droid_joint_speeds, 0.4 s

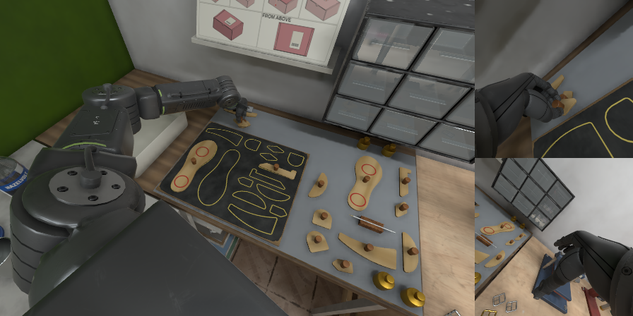R joints 129 114 -116 140 73 -53 17, 399 -339 292, 33 9 -94, 91 24 34, 81, tips 13 -10 103, 18 89 104, 3 90 105, -11 90 102, -24 88 86. L joints 55 62 -70 80 49 -48 48, 586 435 69, 0 0 -100, -95 -31 0, 10, tips 13 -27 104, 20 -50 105, 6 -50 105, -8 -35 48, -18 -34 43. Torso joints 851. Base. Head 40 52. Camera 109 49 614, 47 40 -79, 64 -77 0

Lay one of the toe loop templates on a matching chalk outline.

[0.00, 0.00, 0.00, 0.00, 0.00, 0.00, 0.00, 0.00, 0.000, 0.000, 0.000, 0.000, 0.000, 0.000, 0.000, 0.000, 0.000, 0.000, 0.000, 0.000, 0.000, 0.000, 0.000, -0.03, -0.42, 0.02, 0.37, -0.50, -0.69, 0.74, 1.00, 0.000, 0.000, 0.000, 0.000, 0.000, 0.000, 0.000, 0.000, 0.000, 0.000, 0.000, 0.000, 0.000, 0.000, 0.000, 0.000, 0.000, 0.000, 0.000, 0.00, 0.00]
